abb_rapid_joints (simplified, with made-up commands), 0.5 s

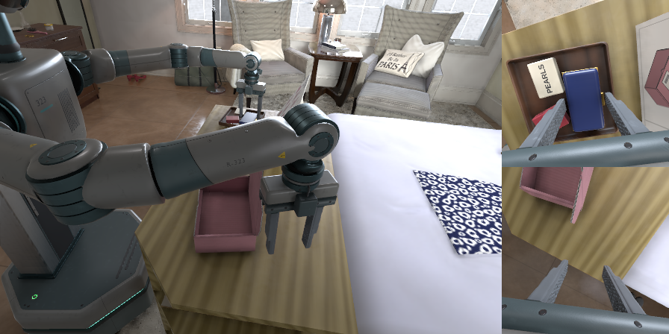R joints 99 35 -89 50 92 -99 -86, 761 -392 181, 0 0 -100, 98 21 0, 68. L joints 86 50 -85 64 86 -91 86, 700 504 38, -1 0 -100, 95 -31 -1, 78. Torso joints 446. Base. Camera 657 -763 641, 4 81 -59, 100 -2 4
T_ROB_R: MoveAbsJ [99.4,34.8,-89.4,49.9,92.5,-99.4,-86.5], v10, fine, tool0;
T_ROB_R: g_MoveTo 67.6;
T_ROB_L: MoveAbsJ [85.8,49.9,-84.7,64.2,86.1,-91.2,86.2], v10, fine, tool0;
T_ROB_L: g_MoveTo 77.7;
Set_torso [445.9];
Set_base [0.0,0.0,0.0];

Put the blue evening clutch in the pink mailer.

T_ROB_R: MoveAbsJ [99.4,34.9,-89.4,50.0,92.5,-99.4,-86.4], v10, fine, tool0;
T_ROB_L: MoveAbsJ [84.4,49.7,-84.6,63.6,85.7,-89.9,85.9], v30, fine, tool0;
T_ROB_L: g_MoveTo 77.2;
Set_base [0.0,0.2,0.0];
